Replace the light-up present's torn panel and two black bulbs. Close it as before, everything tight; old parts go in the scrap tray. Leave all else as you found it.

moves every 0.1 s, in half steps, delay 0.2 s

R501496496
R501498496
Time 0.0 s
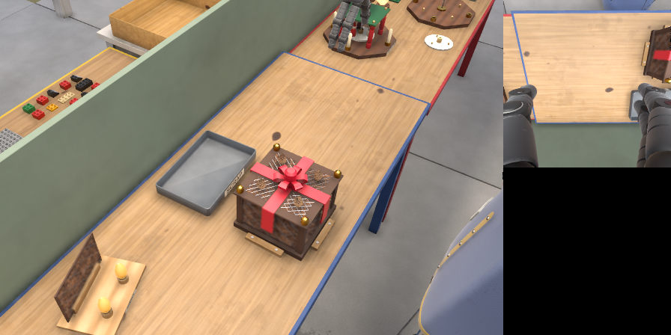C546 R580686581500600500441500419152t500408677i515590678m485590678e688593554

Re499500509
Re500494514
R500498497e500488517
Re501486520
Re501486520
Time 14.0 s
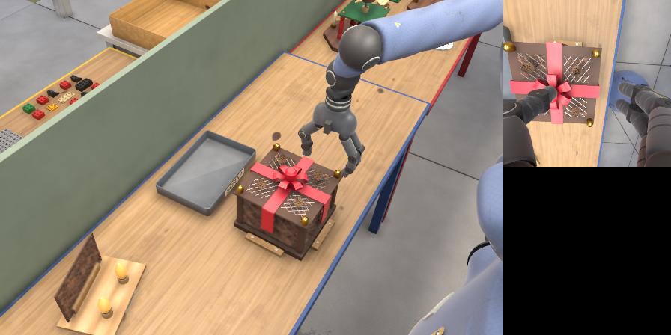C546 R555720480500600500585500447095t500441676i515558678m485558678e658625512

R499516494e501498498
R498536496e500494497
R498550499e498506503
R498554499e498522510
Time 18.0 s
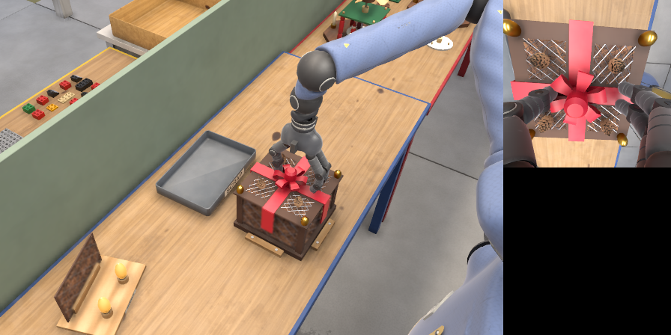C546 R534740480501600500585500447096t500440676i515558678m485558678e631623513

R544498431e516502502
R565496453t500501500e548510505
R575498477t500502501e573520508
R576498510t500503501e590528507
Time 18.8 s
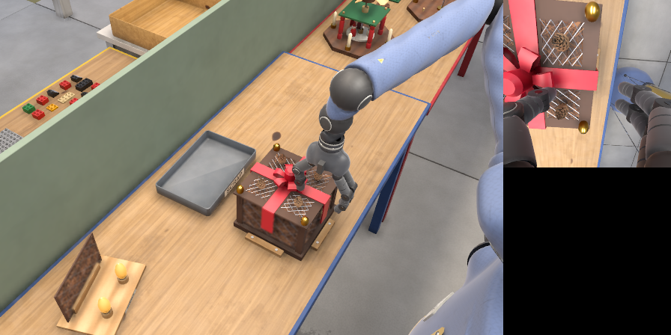C546 R553740467499600500585501448096t500440677i515558678m485558678e647626514

R464498568e490506503
R439498548t500498500e458494504
R424496525e434486503
R419496494t500496500e420480500
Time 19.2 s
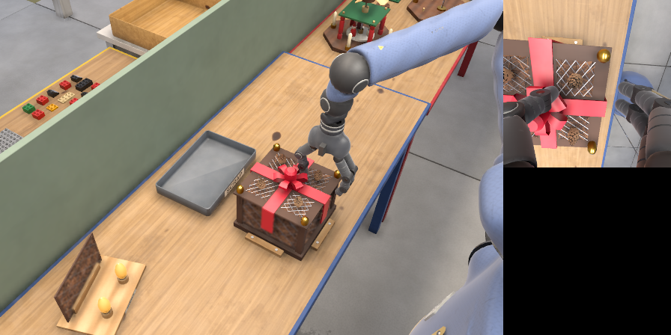C546 R553740483500600499585500448091t500444677i515558678m485558678e653630514

R424496466
R445496439t500497499
R470496425
R499496418e473492496
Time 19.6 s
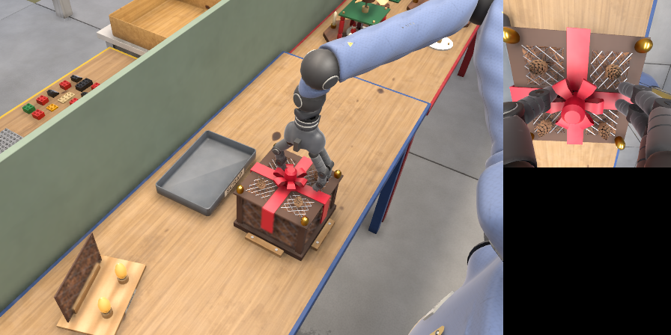C546 R536740482501600500585499447095t500441677i515558678m485558678e633625514

R527498421e497494498
R553496439e530502502
R571498462t500501501e557514506
R580498490t500502501e582524509
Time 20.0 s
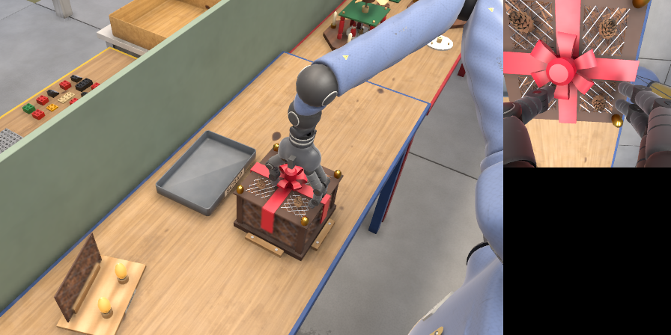C546 R536740468500600501585500447097t500438676i515558678m485558678e629622513

R575498519t500503501e593530507
R559498544e593536507
R538498564t500502500e577538505
R510498576e551526504
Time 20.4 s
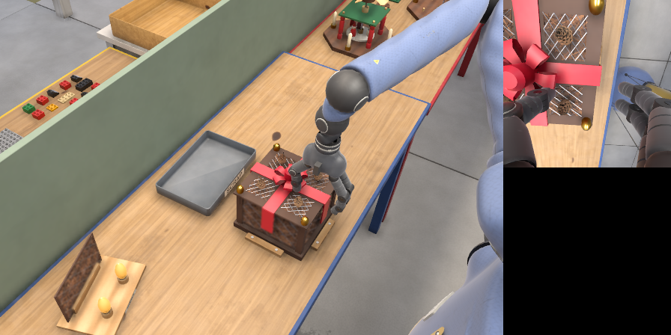C546 R551740466499600501585501448096t500439677i515558678m485558678e643626514

R481498575e515514503
R455498561e476500503
R434498542t500497500e449488503
R421496511
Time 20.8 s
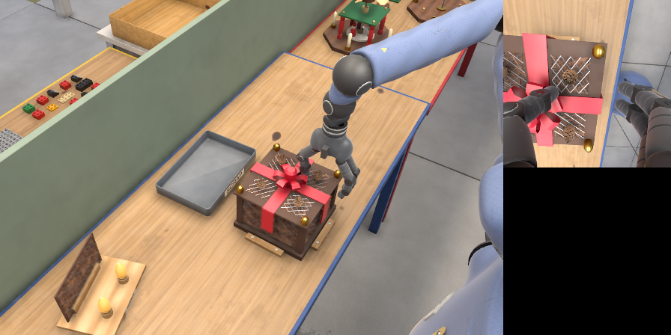C546 R553740483500600499585500447092t500443677i515558678m485558678e652630515

R422496486t500497500
R441496468
R465492466
R485474477t500500499
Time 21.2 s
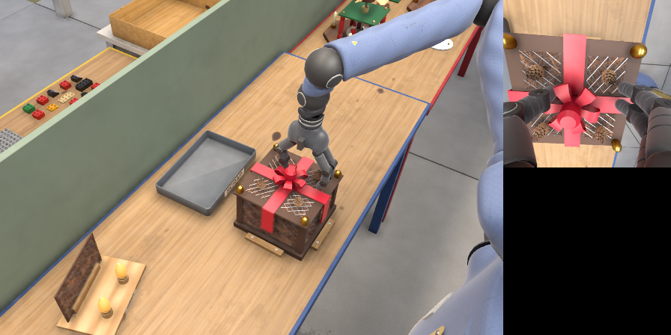C546 R538740485501600500585499447095t500440677i515558678m485558678e636626514

R495458489t500501500
R500464497e509486494
hold
hold
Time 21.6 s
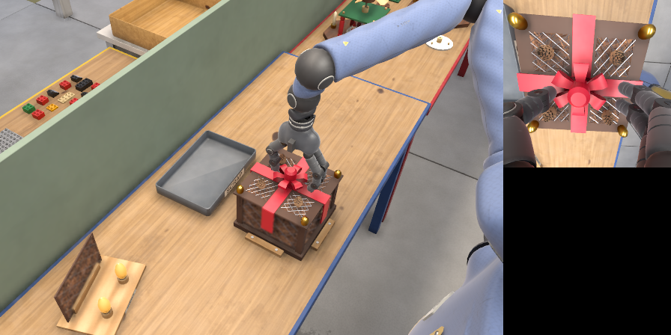C546 R535735481500600500585500447095t500440676i515558678m485558678e635624513

hold
hold
hold
hold
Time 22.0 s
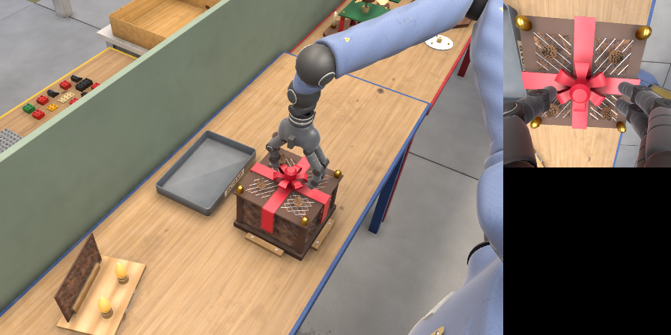C546 R534734481500600500585500447095t500441677i515558678m485558678e635623513

R502498497
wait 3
R500496497t500507500i500492500m500492500
R498496499t500511500i500488500m500488500
R496496499t500510500i500488500m500488500
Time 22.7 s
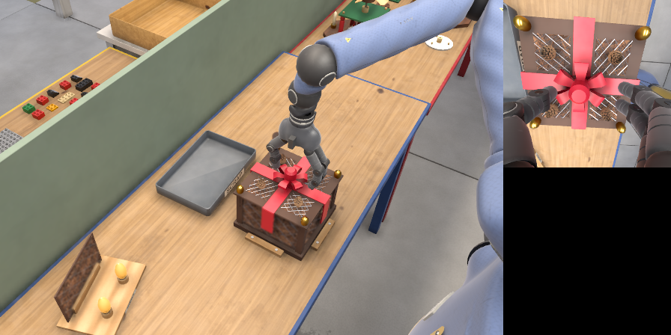C546 R535734481500600500585500447094t500441677i515558678m485558678e635623513

R494498501t500511500i500488500m500488500
R493498503t500511500i500488500m500488500
R492498504t500512500i500488500m500488500
R492498504t500512500i500489500m500489500
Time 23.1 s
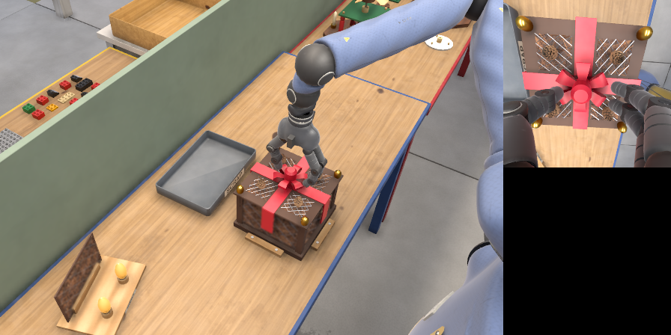C546 R534734482500600500585500447070t500453677i515545678m485545678e634623513

R493500503t500510498i500492499m500492499
R494500501t500503500i500497500m500497500
Rt500510497i500493498m500493498
Rt500520494i500484496m500485496
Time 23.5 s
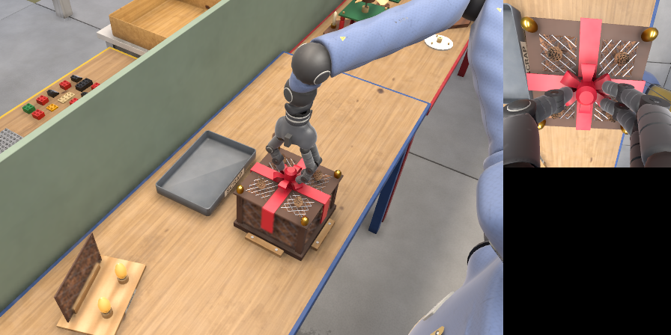C546 R532734483500600500585500447041t500467676i515531678m485531678e633623513

Rt500499501i500501501m500501501
Rt500491503i500506502m500506502
Rt500489503i500508502m500507502
Rt500502501i500497500m500497500
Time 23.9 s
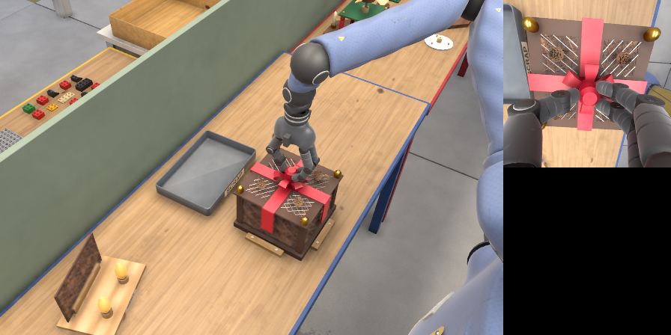C546 R532734483500600500585500447024t500477674i515523676m485524676e633623513

R500498497i500495500m500495500
Rt500506500m500495500
Rt500506500i500495500m500495500
Rt500506500i500495500m500495500
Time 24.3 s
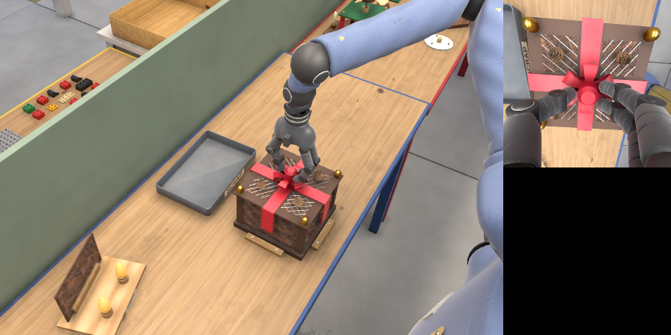C546 R532735483500600500585500447030t500473677i515526678m485526678e633623513

Rt500503500i500495500m500495500
Rt500504498i500498499m500498499
Rt500509497i500495498m500494498
Rt500515494i500491496m500490496
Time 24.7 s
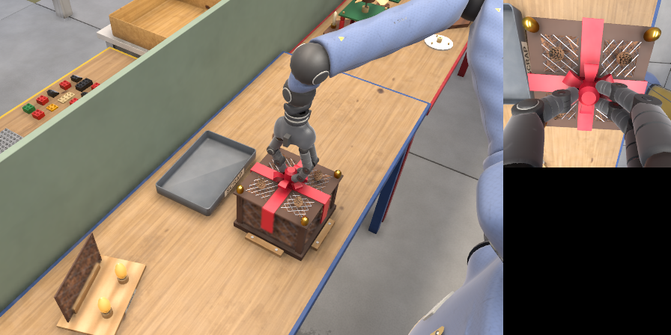C546 R532734483500600500585500447024t500476678i515522678m485523679e633623513

Rt500515494i500490496m500489496
Rt500515494i500489496m500488496
R500492497
R500490497t500514495i500490497
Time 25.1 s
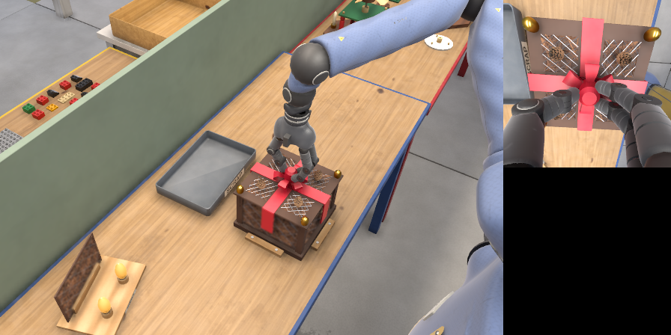C546 R532735483500600500585500447021t500478676i515521677m485522678e633623513

R501488496
R502490497
R501492498
hold
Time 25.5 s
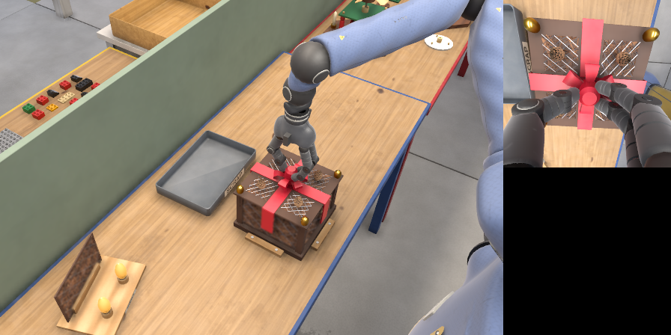C546 R532733483500600500585500447021t500478676i515521677m485522678e633622513

hold
hold
R500472497
R497446493e508458481
R486424478e497428466
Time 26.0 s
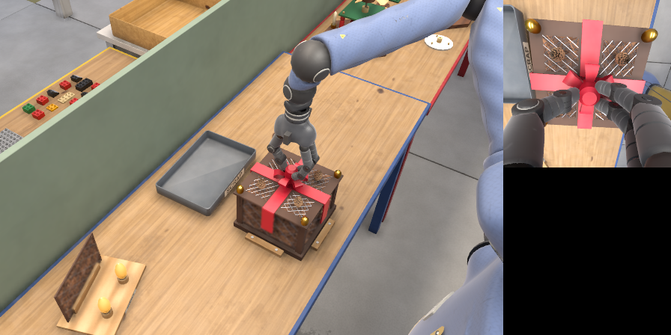C546 R532732483500600500585500447021t500478676i515521678m485522678e634622513

R471422458e477434467
R452450432e447456475
R440484416e421476481
R433502408e408484481
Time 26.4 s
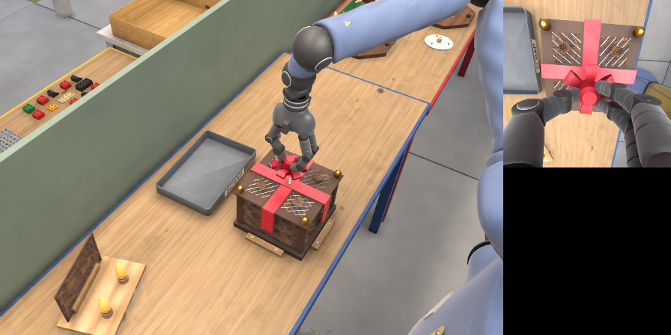C546 R529719479500600500585501447021t500479676i515521678m485522678e632610507

R432508406e406488480
R437518409e407496483
R440534411e406510485
R450560428e411530494
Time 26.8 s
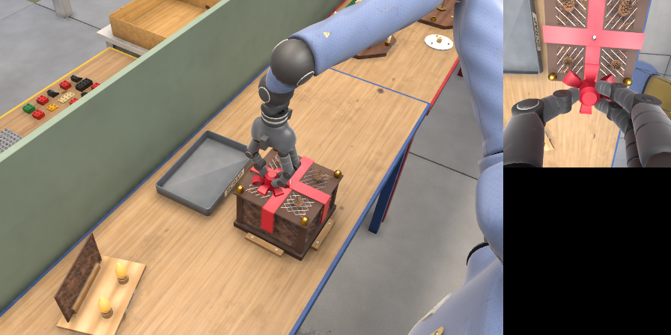C546 R515719461501600501585500447021t500479676i515521678m485522678e612605502

R462586443e420546502
R473600459e430558509
R479606468e436564511
R482608470e439568511
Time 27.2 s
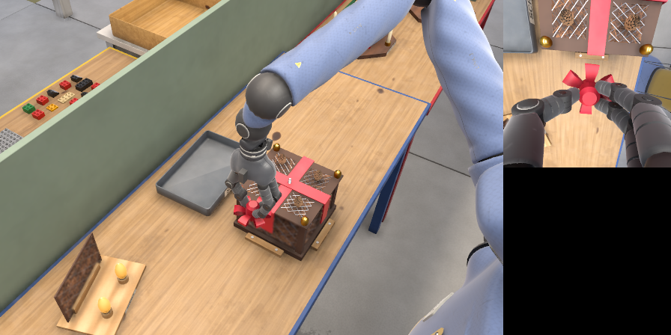C546 R504731446501600501585500447021t500479676i515521678m485522678e592608498

R482608470e438572508
R484606471e441574507
R486600478e450576509
R492578487e470574515
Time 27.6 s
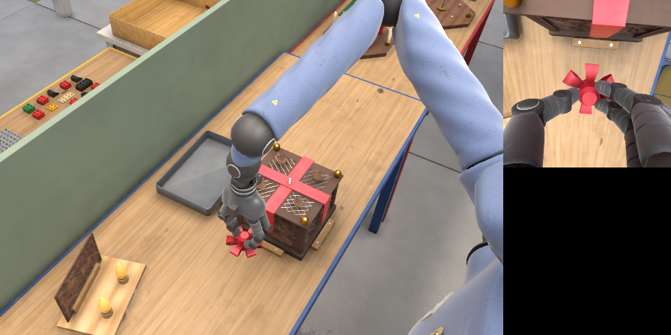C546 R500754439501600500585500447021t500479676i515521678m485522678e577621499

R499556494
R502534497
R502522497
R500510497
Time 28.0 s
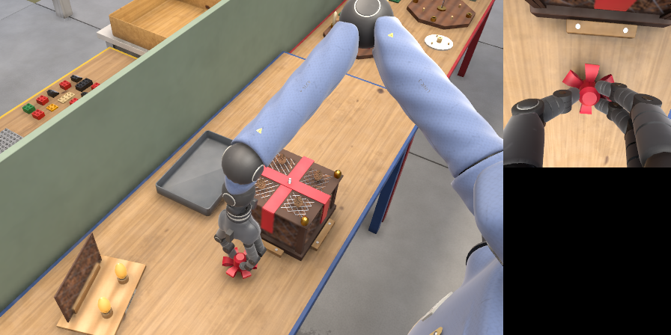C546 R498773437500600500585500447021t500479676i515521678m485522678e568636501

hold
R501498498
hold
hold
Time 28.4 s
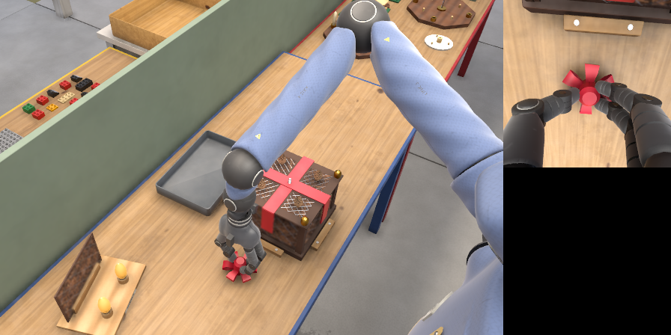C546 R498775437500600500585500447021t500479676i515521678m485522678e567637501

hold
Rt500507498i500495499m500493498
Rt500501500i500499500m500499500
Rt500499500i500501500m500502500
Rt500498500i500503500m500503500
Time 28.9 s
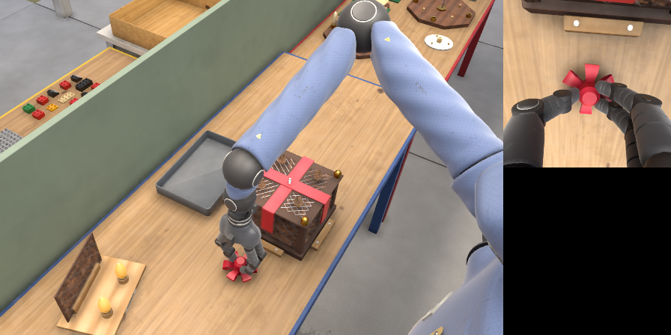C546 R498775437500600500585500447022t500478677i515522678m485523678e568637501

Rt500497500i500504500m500504500
R500494497t500493500i500507500m500506500
R500474497m500504500
R501450498i500503500
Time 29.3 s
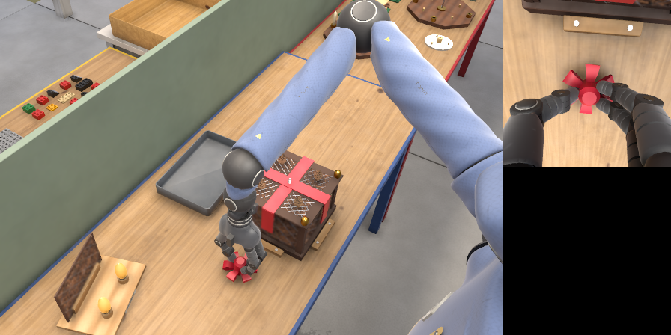C546 R498775437500600500585500447027t500475677i515525678m485526678e568637501

R508424503
R514406508e548444502
R523398516e561438504
R527396521e568440504
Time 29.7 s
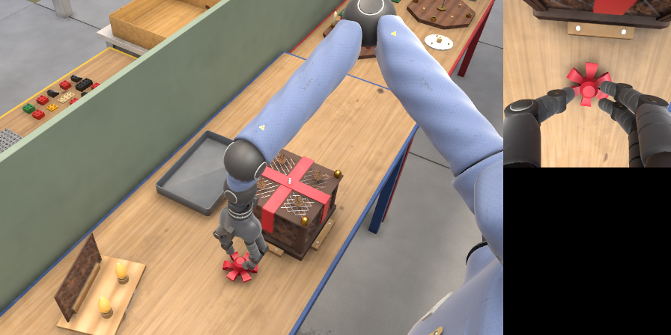C546 R498766437500600500585500447038t500469677i515530678m485530678e571632501

R532398525e574444506
R538404529e577452505
R549420537e587464512
R564438548e598480520
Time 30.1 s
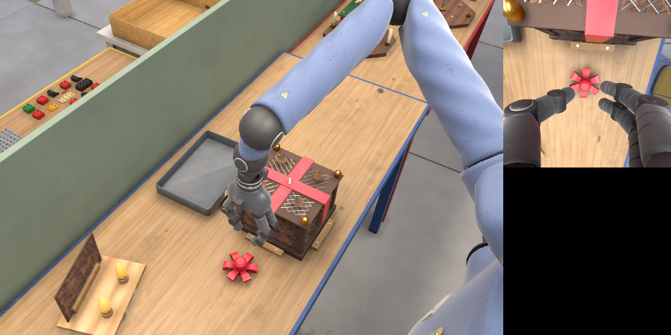C546 R504744442499600500585501447038t500469677i515530678m485530678e586618502

R574462557e606496526
R583480563e610510528
R584492564e610520528
R583496563e608524525
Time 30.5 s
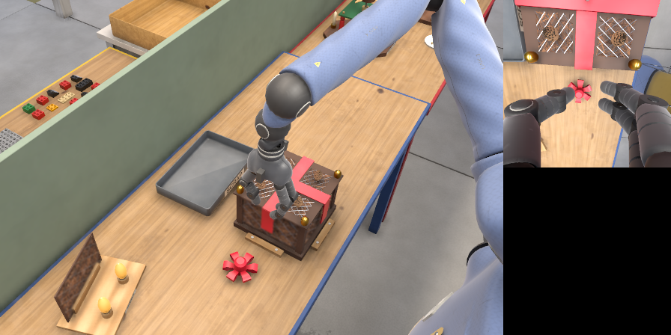C546 R517731452499600500585501447038t500469677i515530678m485530678e607613505

R583498566e611528520
R583498563e611532517
R584498564e611536512
R584498564e609540508
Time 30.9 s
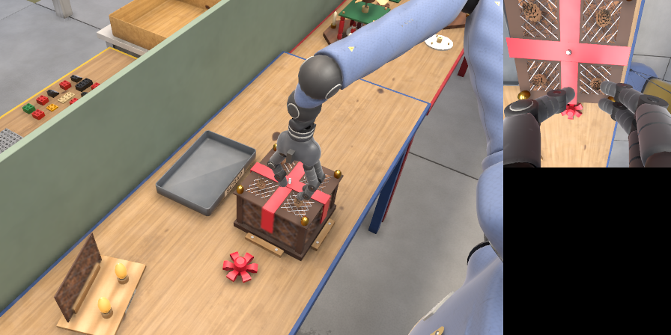C546 R537730469499600500585500447038t500469677i515529678m485530678e637619511

R583498563e607544505
R582498565e606548502
R576510559e593550500
R563524549e576550500
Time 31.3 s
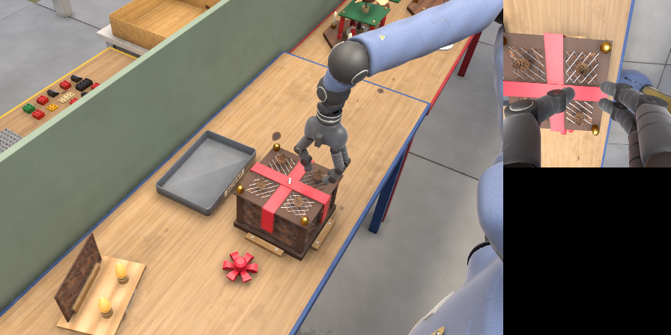C546 R553731481499600499585500447038t500469677i515530678m485530678e655626512

R538538529
R513544509
R500540497
R498532496
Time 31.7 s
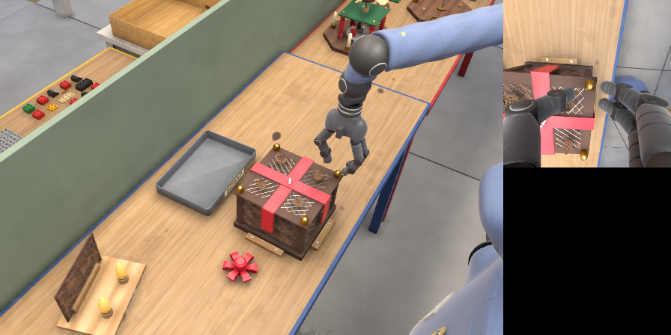C546 R566736492499600499585500447038t500469677i515529678m485530678e671635512

R501516496
hold
hold
hold
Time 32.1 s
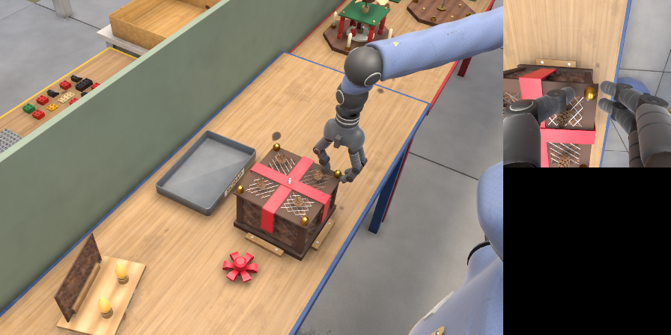C546 R566743492500600500585500447038t500469677i515530678m485530678e669638514

hold
hold
R498498499
hold
hold
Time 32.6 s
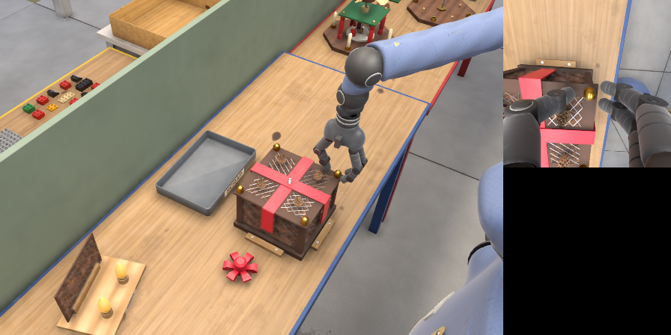C546 R566743492500600500585500447038t500469677i515529678m485530678e669638514

hold
R499498494
R499502494
R499504494
R501504496
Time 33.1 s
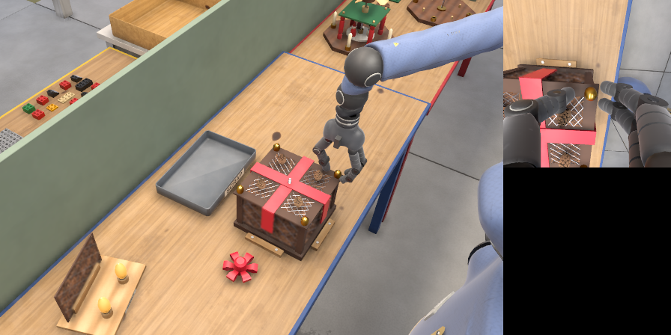C546 R566743492500600500585500447038t500469677i515530678m485530678e669638514

R501496496
Rt500499500
hold
hold
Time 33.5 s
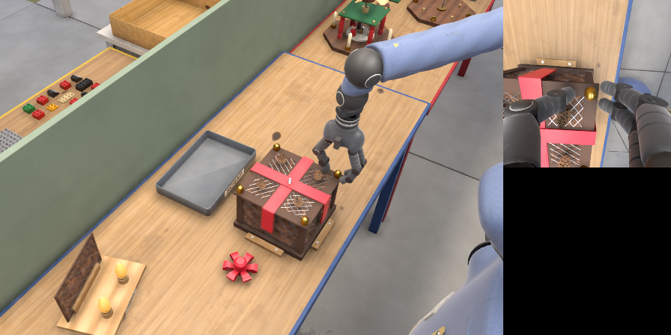C546 R565743492500600500585500447038t500469677i515529678m485530678e669638514

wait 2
Rt500507500i500493500m500493500
R501498496t500512500i500488500m500487500
Rt500512500i500488500m500487500
R501496496t500508500m500492500
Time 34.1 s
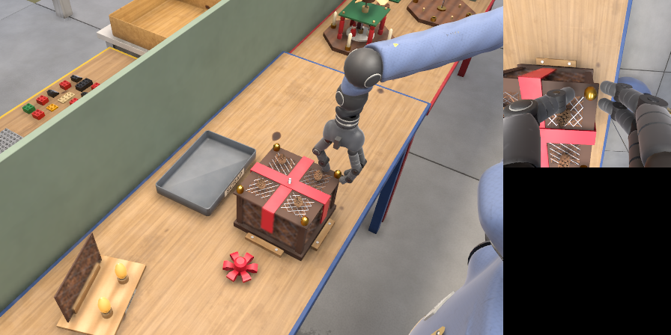C546 R565743491500600500585500447035t500470677i515528678m485528678e668638514

Rt500504498i500497499m500496498
Ri500498498
Rt500506498i500493498m500494498
Rt500506499m500494499
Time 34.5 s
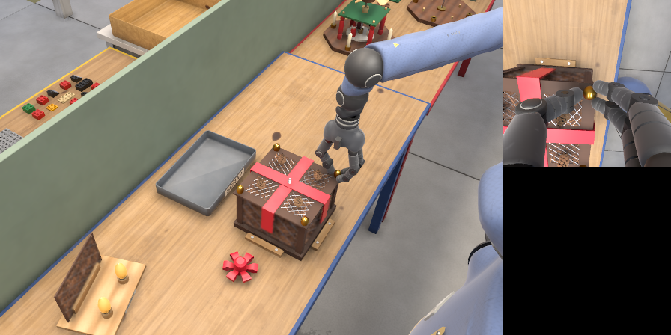C546 R566743491500600500585500447013t500482676i515518678m485517678e669638514

Rt500506499i500492498m500494499
Rt500506498i500492497
Rt500507497i500491497
Rt500508497i500490497m500495499
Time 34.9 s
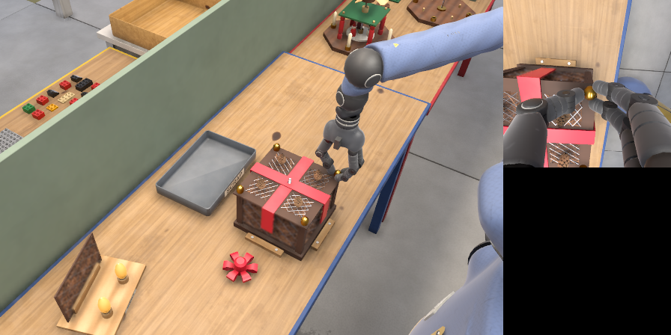C546 R566743491500600500585500447008t500485675i515518678m485513677e668638514

Rt500509496m500495498
Ri500489496m500494498
Rt500510496i500488496
hold
R500496497t500512495i500487495m500493497
R500492497i500486495
R500486497t500513495m500492497
R500482497t500514494i500485494
R500482497t500514494i500484494m500491497
Ri500488495m500492497
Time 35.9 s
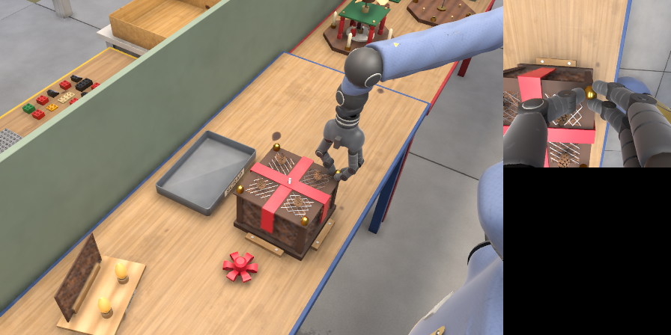C546 R566742491500600500585500447005t500487675i515517679m485511677e669638514

Rt500505498i500493498m500497499
Rt500501500i500496499m500500501
Rt500498502i500499500m500503501
Rt500489500i500511499m500513501
Rt500486498i500510498m500510498
Rt500486498i500510498m500512499
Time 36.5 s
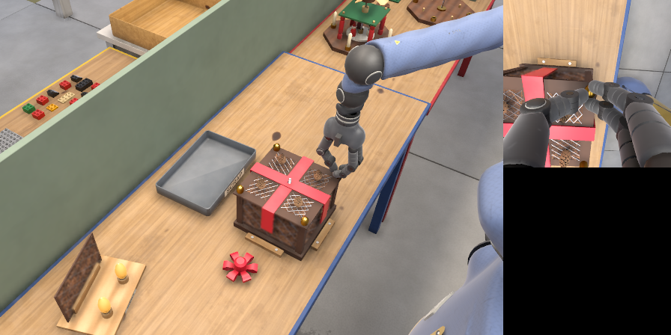C546 R566741491500600500585500447000t500490674i515511677m485507676e669638514

Rt500495501i500510501m500510501
Rt500501503i500505502m500507503
Ri500502502
Rt500502502
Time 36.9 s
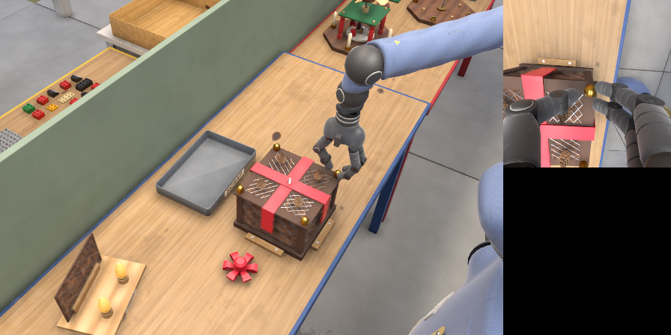C546 R565741491500600500585500447024t500476673i515523675m485521676e669638514

Rt500500501i500499501
hold
hold
R501502496t500495500i500501500m500501500
R501508496t500494500i500502500m500502500
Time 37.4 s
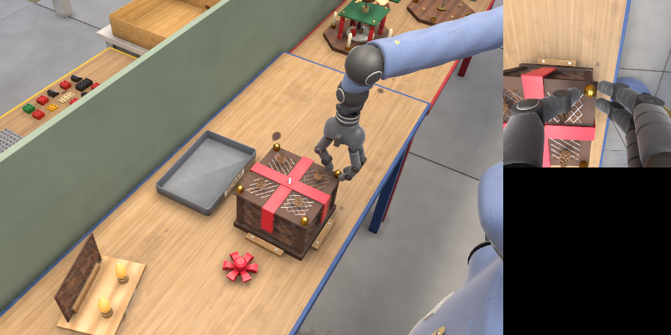C546 R565741491500600500585500447024t500478676i515525678m485525678e669638514

hold
Ri500501500
R500498497
hold
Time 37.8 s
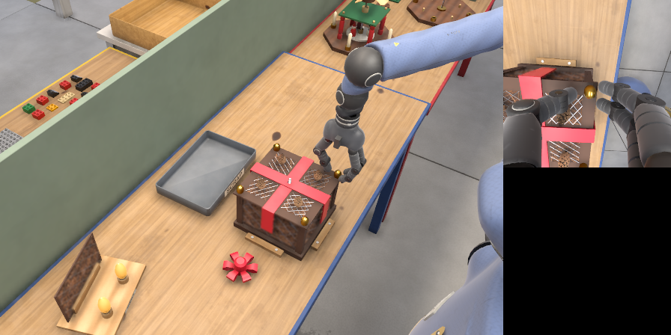C546 R565742491500600500585500447032t500472676i515527678m485526678e669638514

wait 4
R502496497
hold
hold
R501498498
hold
hold
